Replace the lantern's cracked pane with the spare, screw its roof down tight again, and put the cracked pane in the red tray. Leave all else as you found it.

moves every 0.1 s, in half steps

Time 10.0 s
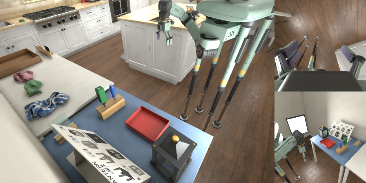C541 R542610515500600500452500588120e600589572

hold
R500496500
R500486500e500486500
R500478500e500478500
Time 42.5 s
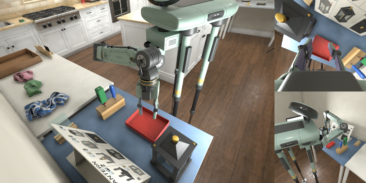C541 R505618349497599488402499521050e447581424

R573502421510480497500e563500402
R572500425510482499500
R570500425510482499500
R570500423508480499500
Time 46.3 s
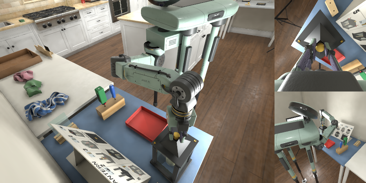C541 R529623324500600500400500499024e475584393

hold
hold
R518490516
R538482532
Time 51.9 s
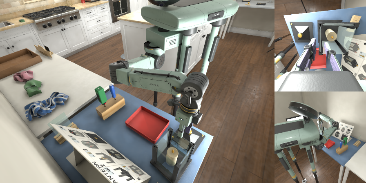C541 R539632334500600500430500429026e472592391

R500520500e496506500
R500544500e492514501
R500558500e490524499
R500560500e492528497
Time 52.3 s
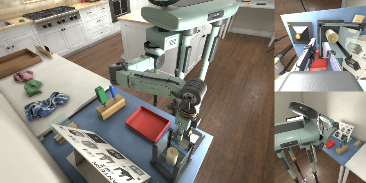C541 R539640334500600500430500429026e471595391

R500548500e492524499
R500536500e496516498
R500518500
hold
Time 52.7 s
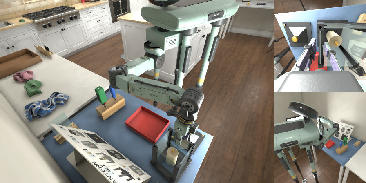C541 R539648334500600500430500429026e470598391

hold
R500500500500500500474
hold
hold
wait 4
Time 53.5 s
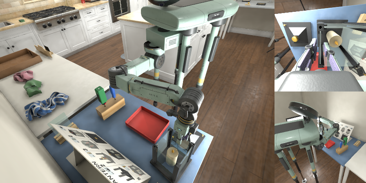C541 R539648334500600500430500429017e470598391

hold
hold
hold
hold
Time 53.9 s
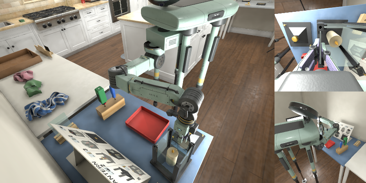C541 R539648334500600500430500429003e470598391

hold
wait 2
R500486500
R500470500
R500446500
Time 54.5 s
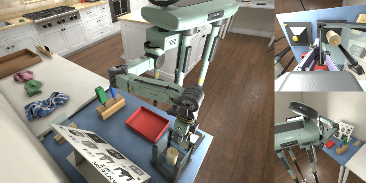C541 R539645334500600500430500429003e470597391

R500428500
R500412500e517454504
R500402500e521448506
R502396500e525448505
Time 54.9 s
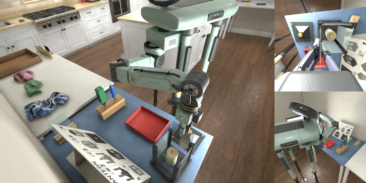C541 R539627334500600500430500429003e473589392

R500398500e527452503
R500410500e525458503
R500428500e523466503
R500460500e514480502
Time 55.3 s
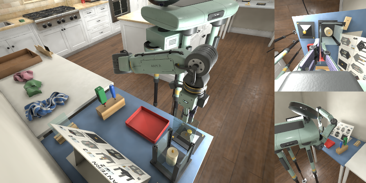C541 R539610334500600500430500429003e478580393

Re504492502
hold
hold
hold
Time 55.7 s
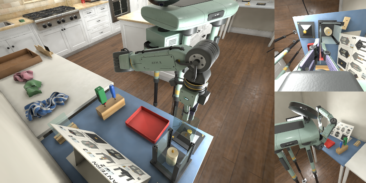C541 R539607334500600500430500429003e479579393

hold
R493488507498506500500
R486478518496510502500
R474474535495518507500
R463482547493526511500
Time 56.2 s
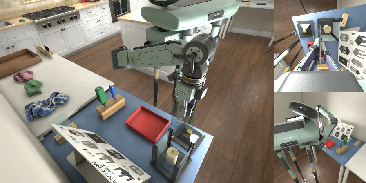C541 R536603338497600497425496434003e476576396

R456488555491530513500e461470549
R453494560494532515500e462468553
R455500560494534517500e466472552
R458510555496532517500e471478546
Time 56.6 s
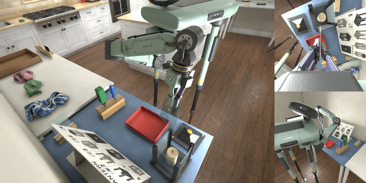C541 R526602350486599493413484454003e467570407

R458524551496532517500e475482541
R461532547498532516500e480486535
R467542544500534516500e487488528
R469550542500534516500
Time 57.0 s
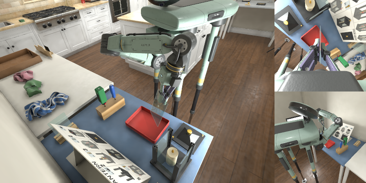C541 R518609360472596495407472476003e463567415

R470552540500532516500e489502511
R470556538502532518500e485522494
R472560537502532518500e489522489
R472562535502532518500
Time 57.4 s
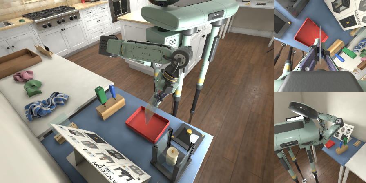C541 R512621368461592503408461498003e460570415

R472562537500532518500
R474560537500532518500
R474562535502532518500
R474562535502532516500
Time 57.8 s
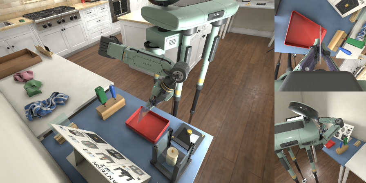C541 R506634376451586514416449519003e460570414

R476556533502530514500
R479546529499526512500e502502498
R488526518501514508500
R497508506500504504500
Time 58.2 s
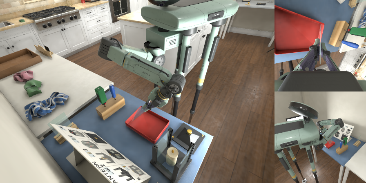C541 R502644382446581524426441533003e460572413

hold
hold
R496520502
R491540505
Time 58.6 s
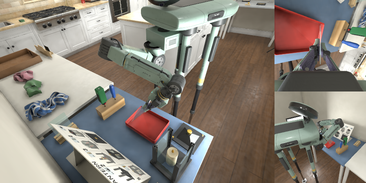C541 R501646382446581524426441533003e460572413

R489546505
R492540503
R496532502
R500524500500500500528
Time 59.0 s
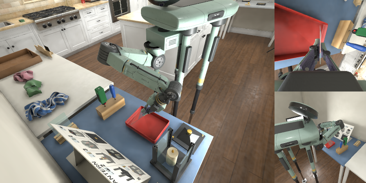C541 R500655383446581524426441533003e458577411

R500512500
R500504500
R500502500
R502504500
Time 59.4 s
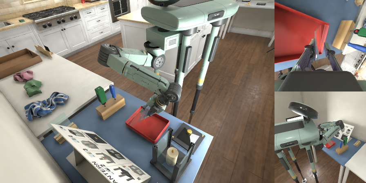C541 R500657383446581524426441533024e458578410

R508510497
R515518494
R519522492
R519524492e514508478
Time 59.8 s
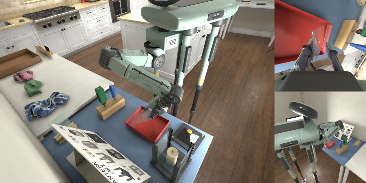C541 R502660382446581524426441533034e460580407

R519526490
R521530490
R523536489
R523538489
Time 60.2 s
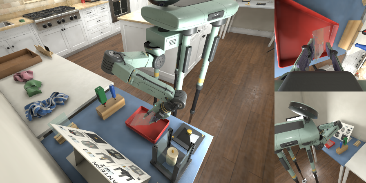C541 R507666380446581524426441533034e464584401

R521538492
R521534492
R519524492
R521514490
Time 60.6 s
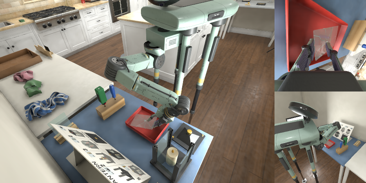C541 R511673378446581524426441533034e467590396

R523506489
R523500491
R513498494
hold
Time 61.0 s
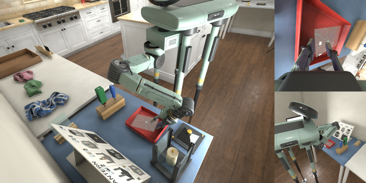C541 R515674376446581524426441533034e470591393

hold
hold
R509480495e506482501
R517462492
R513454492500500498500
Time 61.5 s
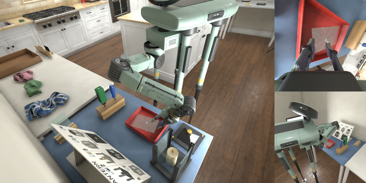C541 R517670375446581524426441533034e472588393

R497456494498500498492
R471466495498502496500
R447474498497504494500
R421480497497504490500e435478568
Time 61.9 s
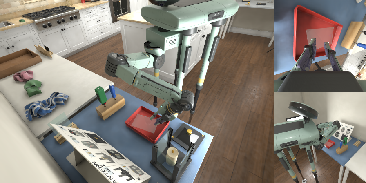C541 R512663374449583523425444535026e466584399

R403480497495504489500
R393478498495504489500
R393478498495504489500
R391478497495506489500e443492597
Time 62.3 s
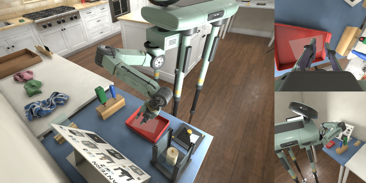C541 R490658373458588521421453539026e451581418

R393478498493506489500e453492594
R393478498493504491500e460498589
R391478499493504491500e466504585
R391478497493504489500e471510578
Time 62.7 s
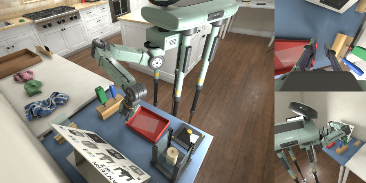C541 R467653373466592518419462544026e441581438

R393478496495504489500e478510567
R391478497495504489500e482512556
R393478498493504489500e486512550
R391478499491506489500e487514544
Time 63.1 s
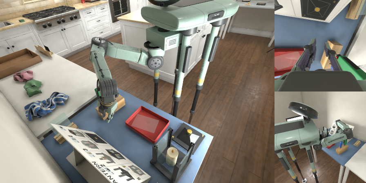C541 R444648372476596515417471548026e437584450

R393478496493506491500e490516531
R393478496493504491500e492516519
R393478496493504491500e493516513
R391478497491504491500e494516503
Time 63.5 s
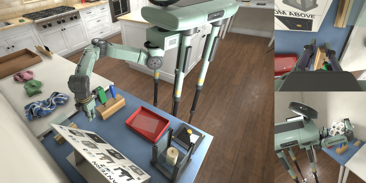C541 R421644371484598511417481553026e435587455

R393478496493504491500e497514490
R393478496493504491500e498514480
R395478496491504491500e498514468
R395478496491506491500e503512453
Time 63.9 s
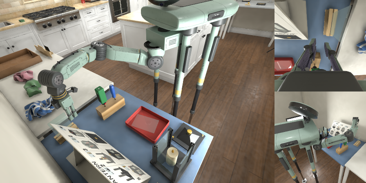C541 R401639371492600506418490556026e435591451

R397478494493506491500e510512432
R409480494493504493500e513510422
R431486494495502495500e521510423
R461490496e516504448
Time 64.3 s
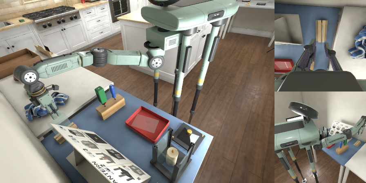C541 R379635371501600500419501559026e438593435

R487496495e510500481
hold
hold
hold
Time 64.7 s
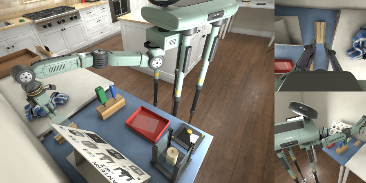C541 R377634370500600500419500559026e439593433

hold
hold
R500520500
R500542500498502500500
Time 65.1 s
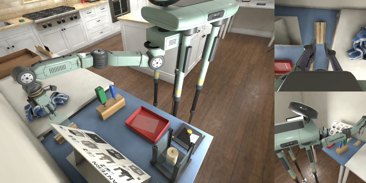C541 R377637370500600501419500559026e438594433

R500558500
R500560500
R502550498
R500534500
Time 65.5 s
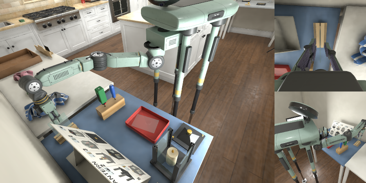C541 R377648370500600500420500560026e435600438

R500516500
R500506500
hold
R500500500500500500474
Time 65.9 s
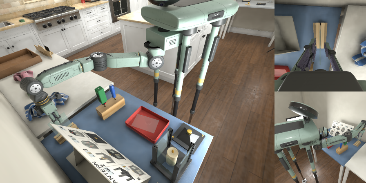C541 R377650370500600500420500560026e435601439

hold
hold
hold
hold
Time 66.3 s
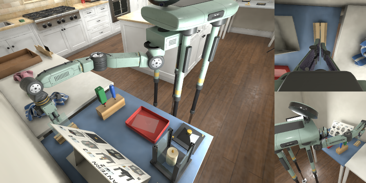C541 R377650370500600500420500560003e435601439

hold
hold
hold
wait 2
R500490500
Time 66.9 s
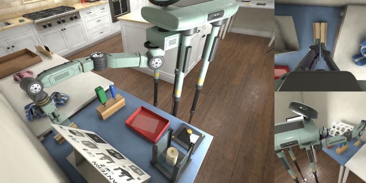C541 R377650370500600500420500560003e435601439

R500480500
R500470500
R500466500e507478487
R500464500e509476487
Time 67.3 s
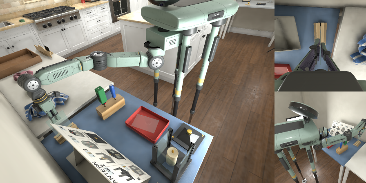C541 R377645370500600500420500560003e436598437

R500464500
R502478500
hold
hold
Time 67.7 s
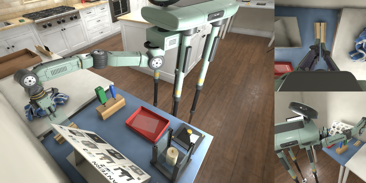C541 R377640370500600500420500560003e437596436

hold
R521482504500494500500
R543462509500486500500
R564444515500480500500
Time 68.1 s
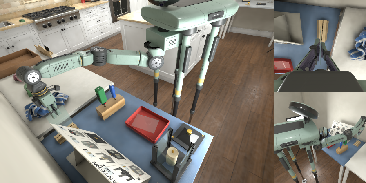C541 R383635371499600500416500554003e436593441

R578436515500476498500e499460559
R586436512502476498500e504460548
R594440509502474498500e507462541
R599448501500474498500e506470532
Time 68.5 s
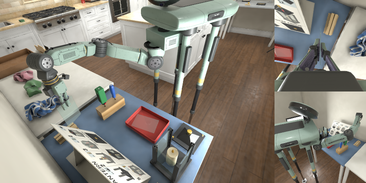C541 R402622373499600500408499538003e436585453

R600454496500474498500e507474523
R606462490500472498500e508478515
R607472486502472498500e509480505
R604480480502474498500e507486493
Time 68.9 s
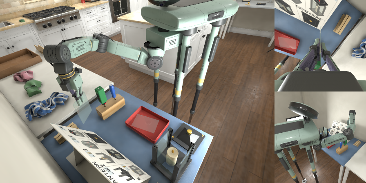C541 R424615371499600500402499519003e438580457

R608484475500474498500e507488487
R608486475500474498500e506490481
R608486475500476498500e507488475
R608486473500476498500e510488469
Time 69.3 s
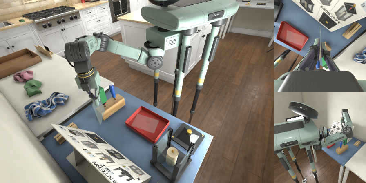C541 R446612366499600500400499501003e439578453

R610486473500474498500e512488464
R608486475500474498500e513486460
R606486476500474498500e517486456
R606488476500476498500e521486451
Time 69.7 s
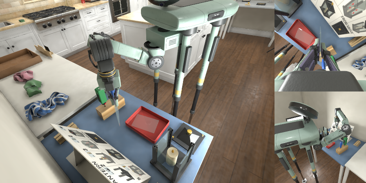C541 R469609361500600500402500482003e443575445

R604488476500476498500e522486447
R608486475500474500500e526486443
R608486475500474500500e531486440
R606488474500476500500e530502430
